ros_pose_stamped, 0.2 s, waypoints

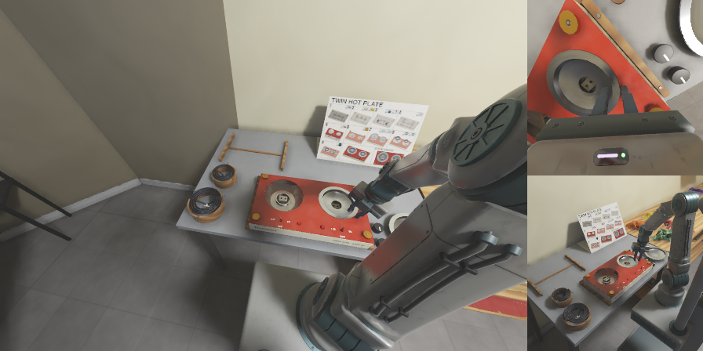R 374 -106 74, 8 10 -99, -64 -76 -13, 23. Base. Camera 1 163 634, 65 11 -75, 17 -99 0
pose: {position: {x: 0.3737, y: -0.1056, z: 0.0740}, orientation: {x: -0.938, y: 0.341, z: -0.020, w: 0.061}}
gripper: {position: 0.0231}
base: {forward: 0.0000, left: 0.0000, turn_left: 0.000}

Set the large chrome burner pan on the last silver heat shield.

pose: {position: {x: 0.3743, y: -0.1085, z: 0.0781}, orientation: {x: -0.938, y: 0.341, z: -0.020, w: 0.061}}
gripper: {position: 0.0281}
